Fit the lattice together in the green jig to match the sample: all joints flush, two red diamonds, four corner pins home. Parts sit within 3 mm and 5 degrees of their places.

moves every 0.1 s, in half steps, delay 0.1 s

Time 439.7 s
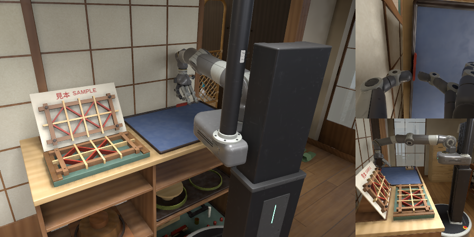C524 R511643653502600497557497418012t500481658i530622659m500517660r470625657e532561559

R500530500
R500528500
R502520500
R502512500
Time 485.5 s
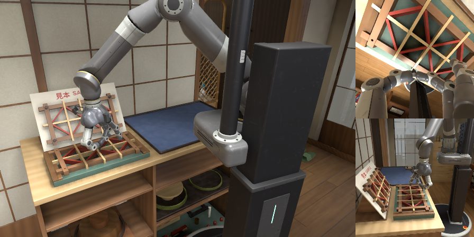C524 R424630471502600503541496591006t500483658i530595677m500512660r470595676e499499463

R408500434
R420502441
R438508455499502502500
R461514472
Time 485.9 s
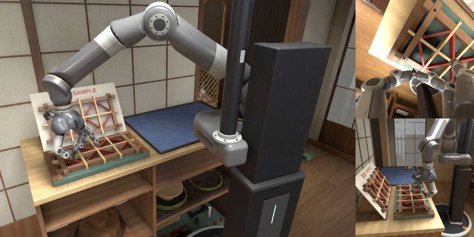C524 R404631457503600503542496591006t500483658i530594677m500512660r470595676e488512456

R481520488
R493516498
R500508500
hold
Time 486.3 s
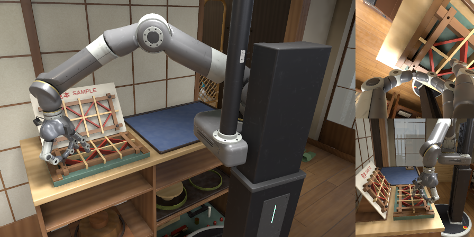C524 R398634453502600503542497591006t500483658i530594677m500512660r470595676e484519455

R502498500500500502500
hold
R500500502
Ri500506497m500493496r500506497
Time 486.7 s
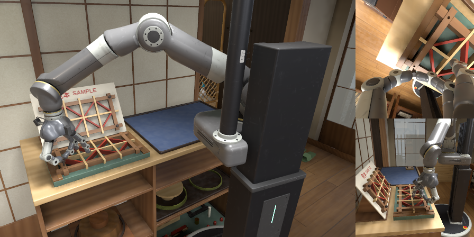C524 R398634453501600503542497591006t500483658i530594677m500512660r470595676e485519455

hold
Ri500506497r500506497
Ri500506497r500506497
Ri500506497r500506497
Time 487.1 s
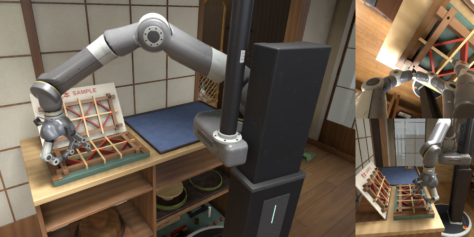C524 R398634453501600503542497591006t500483658i530600674m500512660r470601673e485519455

Ri500506497r500506497
Ri500505497r500505497
Ri500505497r500505497
hold
hold
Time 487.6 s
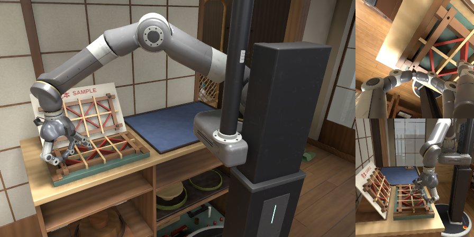C524 R398634453501600503542497591006t500483658i530609669m500512660r470610669e485519455

R500502500502500500500
R500506500506500499500
R500508500506500499500
R500510500
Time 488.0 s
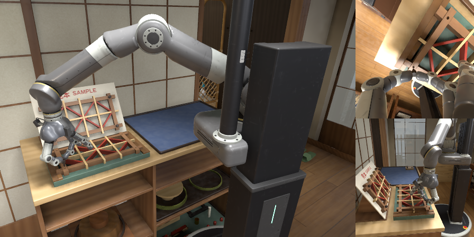C524 R398635453502600505542495590006t500483658i530610668m500512660r470611668e484520454

R500510502
R502508500
R502506500
R500508500
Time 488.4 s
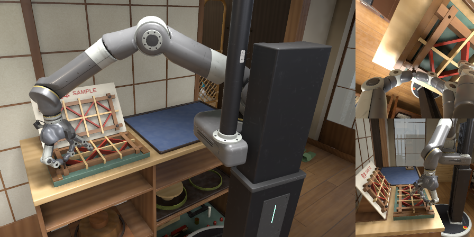C524 R398637453502600506542494590006t500483658i530610668m500512660r470611668e484521453

R500510500
R500510500
R500508500
R500508500
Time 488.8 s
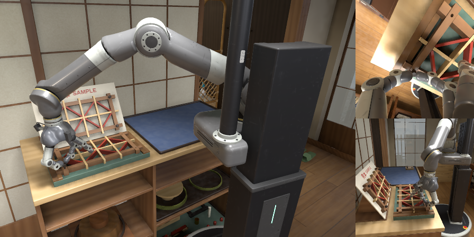C524 R398640453502600506542494590006t500483658i530610668m500512660r470611668e483522453

R500510500
R502510500
R502508500
R500506500
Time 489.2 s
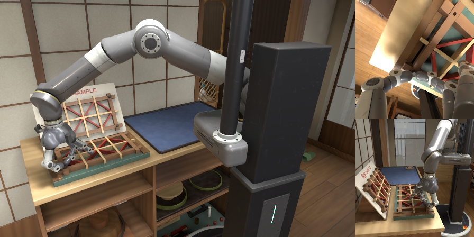C524 R398642453502600506542494590006t500483658i530610668m500512660r470611668e483523453

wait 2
Rt500504498i500504497m500494497r500504497
Rt500501499i500501499m500498499r500501499
Rt500499500i500499501m500501500r500499501
R500500500t500498500m500502500
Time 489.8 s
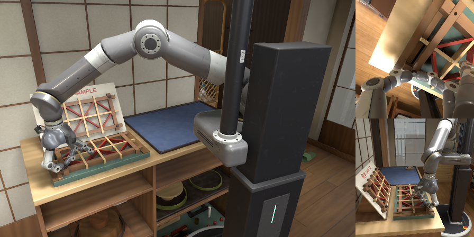C524 R398642453502600506542494590006t500483658i530612667m500512660r470613667e483524453

Rt500496500m500504500
Rt500495500m500505500
Rt500498500i500506495m500505500r500506495
Ri500508494r500509493
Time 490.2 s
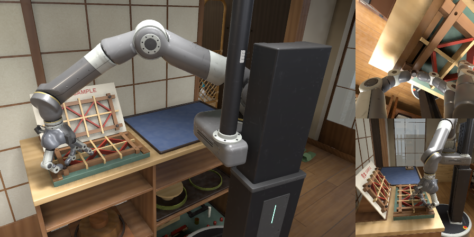C524 R398642453502600506542494590014t500479658i530610669m500516660r470611668e483524453

Ri500510492r500510492
Ri500509493r500508493
Rr500505495
Ri500504496r500503497
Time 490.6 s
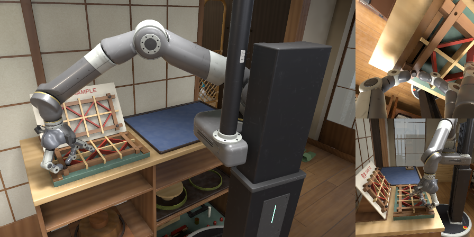C524 R398642453502600506542494590016t500479658i530622660m500519660r470622659e483524453

Rr500502498
hold
hold
R502486500
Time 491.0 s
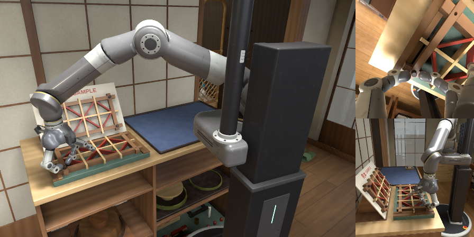C524 R398642453502600506542494590016t500479658i530624657m500519660r470624657e483524453

R502474501
R513474511
R526484523
R546494538500502500500
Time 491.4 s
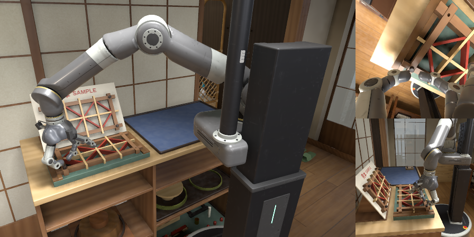C524 R400638454502600506542494590016t500479658i530624657m500519660r470624657e484520453

R566496554
R582498569502504500500
R590498577
R595500578500504498500
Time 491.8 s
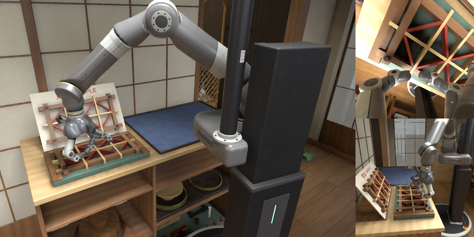C524 R416637467501600506544494589016t500479658i530624657m500519660r470624657e491509458

R595498578500506498500
R595498578500506498500
R594500576500506498500
R595500578500508498500
